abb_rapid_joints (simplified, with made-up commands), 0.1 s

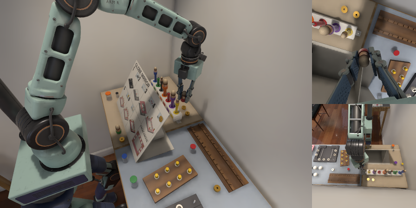R joints -25 29 -23 92 12 61 -35, 545 69 216, 1 0 -100, 54 -84 0, 24. Torso joints 341. Base. Camera 226 -401 714, 26 67 -70, 93 -37 0
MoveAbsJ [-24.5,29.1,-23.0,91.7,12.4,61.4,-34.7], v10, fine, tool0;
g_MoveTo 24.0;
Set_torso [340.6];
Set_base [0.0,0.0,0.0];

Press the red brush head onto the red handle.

MoveAbsJ [-28.0,30.5,-20.9,88.1,11.6,63.3,-32.4], v400, fine, tool0;
g_MoveTo 13.5;
Set_base [0.0,0.1,0.0];
